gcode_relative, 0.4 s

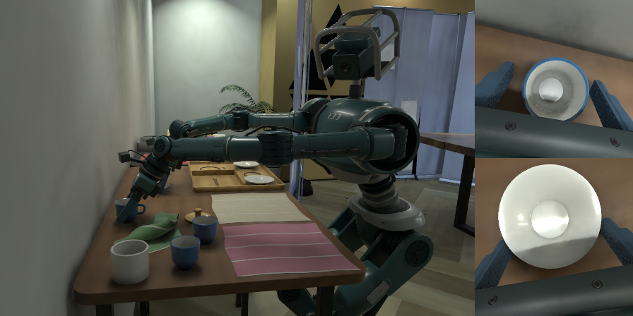R 640 -186 817, 34 -1 -94, 0 -100 1, 110. L 729 100 830, 57 1 -82, 1 -100 0, 95. Base. Camera 599 1080 1185, -18 -96 -21, -98 18 2

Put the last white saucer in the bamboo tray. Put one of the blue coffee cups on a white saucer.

T1 G91 G1 X0.0 Y0.0 Z0.0 A0.0 B0.0 C0.0 S68.4
T2 G91 G1 X0.0 Y0.0 Z0.0 A0.0 B0.0 C0.0 S50.0
